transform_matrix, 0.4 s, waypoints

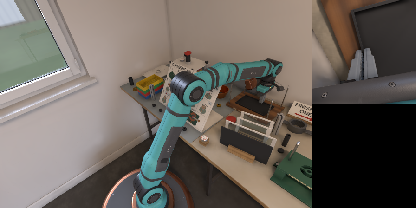R 893 -47 33, 0 0 -100, -100 -9 0, 4. Base. Camera -16 -495 754, 33 73 -60, 85 -51 -15
matrix: 0.089 -0.996 0.004 0.893 -0.996 -0.089 0.002 -0.047 -0.001 -0.004 -1.000 0.033; gripper: 0.004
base: 0.000 0.000 0.000

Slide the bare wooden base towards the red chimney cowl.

matrix: 0.091 -0.996 0.003 0.867 -0.996 -0.091 0.001 -0.049 -0.001 -0.003 -1.000 0.033; gripper: 0.001
